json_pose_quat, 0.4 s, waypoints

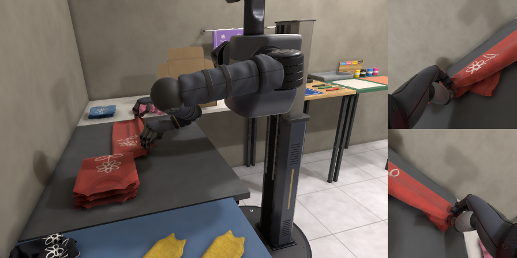R 477 -437 37, 50 1 -87, 87 1 50, 0, tips 19 48 121, 20 61 127, 4 51 123, -13 50 122, -28 52 109. L 461 -61 39, 50 1 -87, -87 -1 -50, 0, tips 15 -44 122, 17 -59 125, 3 -57 125, -13 -52 121, -28 -54 109. Base. Camera 484 847 457, -21 -90 -38, -97 25 -5
{"right": {"position": [0.477, -0.437, 0.037], "rotation": [0.180, 0.679, 0.687, 0.185], "gripper": 0.000, "thumb": [0.019, 0.048, 0.121], "index": [0.020, 0.061, 0.127], "middle": [0.004, 0.051, 0.123], "ring": [-0.013, 0.050, 0.122], "little": [-0.028, 0.052, 0.109]}, "left": {"position": [0.461, -0.061, 0.039], "rotation": [0.186, -0.686, 0.680, -0.182], "gripper": 0.000, "thumb": [0.015, -0.044, 0.122], "index": [0.017, -0.059, 0.125], "middle": [0.003, -0.057, 0.125], "ring": [-0.013, -0.052, 0.121], "little": [-0.028, -0.054, 0.109]}, "base": [0.000, 0.000, 0.000]}

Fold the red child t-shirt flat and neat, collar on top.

{"right": {"position": [0.464, -0.437, 0.033], "thumb": [0.021, 0.078, 0.101], "index": [0.020, 0.033, 0.114], "middle": [0.005, 0.044, 0.120]}, "left": {"position": [0.447, -0.060, 0.033], "rotation": [0.185, -0.686, 0.680, -0.180], "thumb": [0.021, -0.076, 0.102], "index": [0.020, -0.035, 0.114], "middle": [0.005, -0.046, 0.119], "little": [-0.028, -0.055, 0.109]}}
